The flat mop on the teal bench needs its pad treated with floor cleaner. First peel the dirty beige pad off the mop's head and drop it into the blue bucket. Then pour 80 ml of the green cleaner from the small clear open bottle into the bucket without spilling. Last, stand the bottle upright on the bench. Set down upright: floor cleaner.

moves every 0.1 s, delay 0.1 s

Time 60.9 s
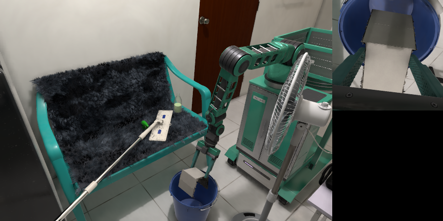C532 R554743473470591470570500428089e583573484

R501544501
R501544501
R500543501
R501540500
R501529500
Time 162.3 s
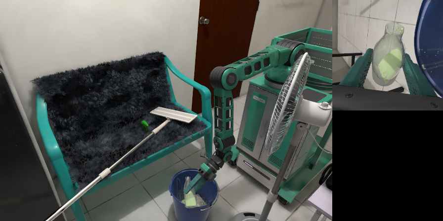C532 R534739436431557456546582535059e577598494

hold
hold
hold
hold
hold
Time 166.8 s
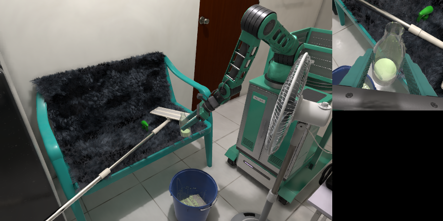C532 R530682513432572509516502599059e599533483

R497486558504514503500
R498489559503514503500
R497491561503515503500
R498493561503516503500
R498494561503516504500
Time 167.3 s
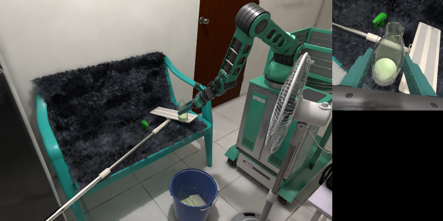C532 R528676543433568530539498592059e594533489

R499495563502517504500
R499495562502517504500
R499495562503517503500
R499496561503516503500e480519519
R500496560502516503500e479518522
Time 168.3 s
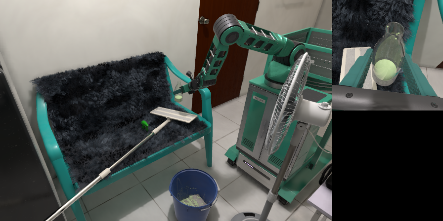C532 R527677603453558567582499558059e576548508

R500536519500501501500e484548507
R500530512
R500520507
R500509503
hold
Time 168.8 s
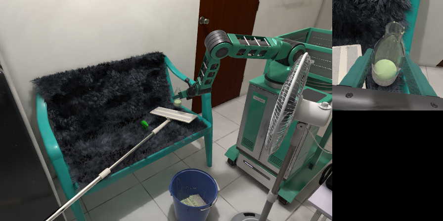C532 R526692612455557569583500555059e569565513

hold
hold
R501499500
hold
hold
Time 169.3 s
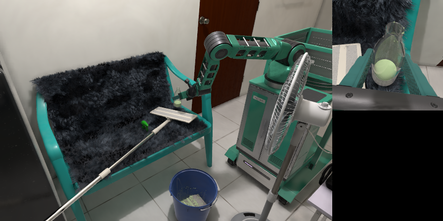C532 R526693612455557569583500555059e569566513

hold
hold
hold
hold
hold
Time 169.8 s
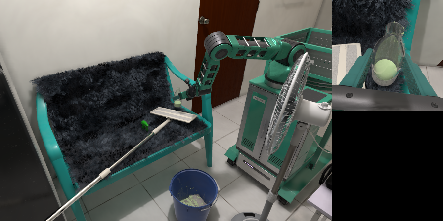C532 R526693612455557569583500555059e569566513

hold
hold
hold
hold
hold
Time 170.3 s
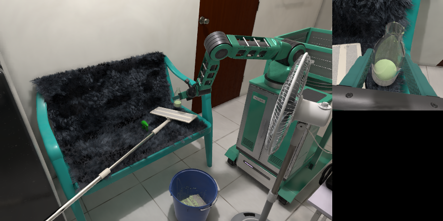C532 R526693612455557569583500555059e569566513

hold
hold
hold
hold
hold
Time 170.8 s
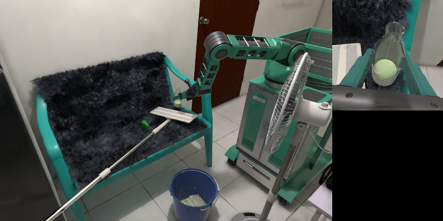C532 R526693612455557569583500555059e569566513

hold
hold
hold
hold
R501503501
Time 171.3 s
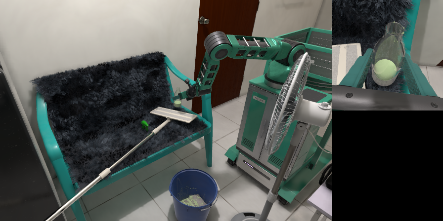C532 R526693612455557569583500555059e569566513

R501508501
R501516500
R500521500
R501522501
R501518501
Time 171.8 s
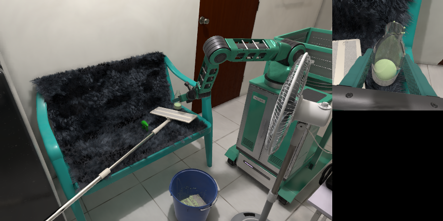C532 R526699612455557569583500555059e568572513

R501512500
R500507500
R500502500
hold
hold
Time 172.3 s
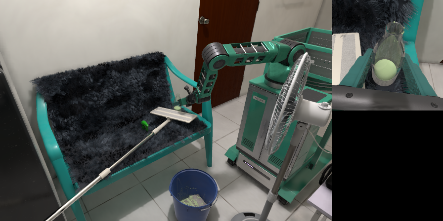C532 R526705612455557569583500555059e568578513

hold
R501500501500500500523
hold
hold
hold
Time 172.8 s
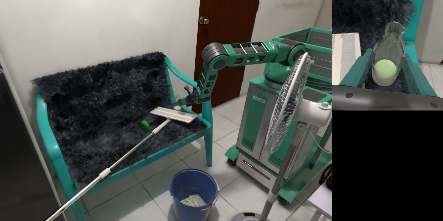C532 R526705612455557569583500555059e568579513

hold
hold
R501499500500500500506
R503496497
R505493494
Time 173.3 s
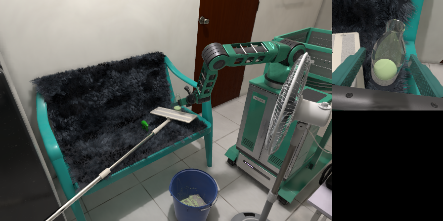C532 R526705612455557569583500555088e568579513

R509487488
R512482482500500500540
R515476478
R516473478e511477482
R515466479
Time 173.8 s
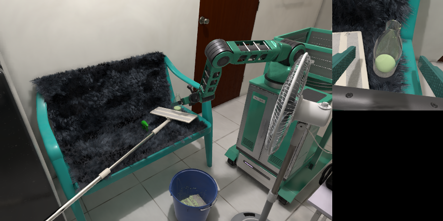C532 R531699605455557569583500555128e571571506

R513461481
R513456482
R512455483
R512456484
R511459485
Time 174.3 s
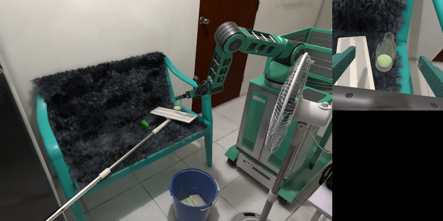C532 R538679595454557568583500556128e579550499

R509468489
R506479494
R503490497
R501496499
hold
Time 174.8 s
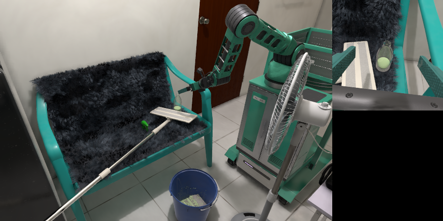C532 R542665589455557569583499555128e587535497

hold
hold
hold
hold
hold
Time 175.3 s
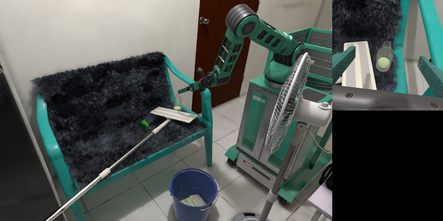C532 R542665589455557569583499555128e587535497

hold
hold
hold
hold
hold
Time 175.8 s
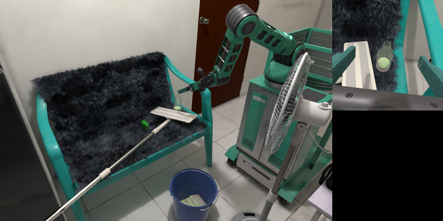C532 R542665589455557569583499555128e587535497

hold
hold
hold
hold
hold
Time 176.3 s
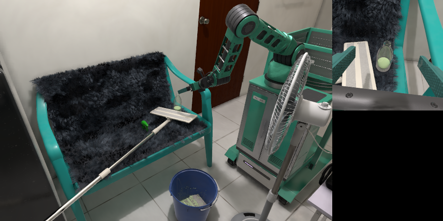C532 R542665589455557569583499555128e587535497

hold
hold
hold
hold
hold
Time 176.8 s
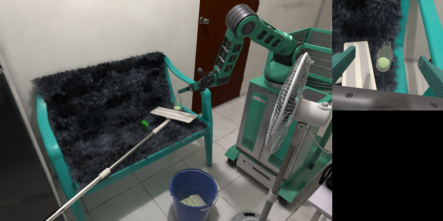C532 R542665589455557569583499555128e587535497

hold
hold
hold
hold
hold
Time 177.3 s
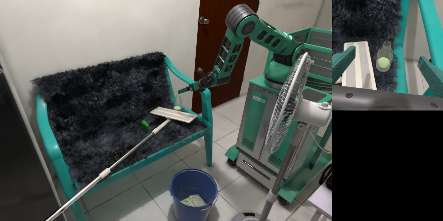C532 R542665589455557569583499555128e587535497

hold
hold
hold
hold
hold
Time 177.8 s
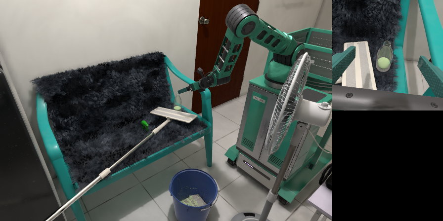C532 R542665589455557569583499555128e587535497

done
